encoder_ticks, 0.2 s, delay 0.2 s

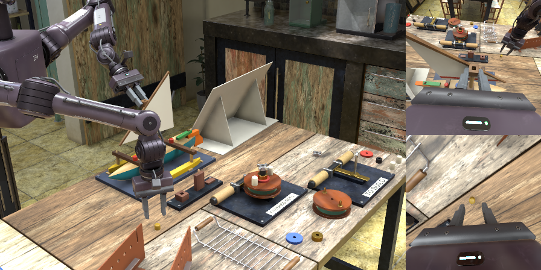R joints 98 28 -124 64 -66 19 10, 601 -255 859, 0 0 -100, -88 -48 0, 40. L joints 131 56 -124 138 -39 -22 -46, 483 80 1076, 67 -41 -61, -52 -85 0, 20. Torso joints 718. Base. Camera 976 -1449 1677, -17 89 -42, 98 17 -3
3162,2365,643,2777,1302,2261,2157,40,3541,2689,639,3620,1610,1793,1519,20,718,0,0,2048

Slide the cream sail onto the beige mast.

3162,2365,643,2777,1302,2260,2157,40,3508,2695,644,3619,1621,1771,1498,0,718,0,0,2048
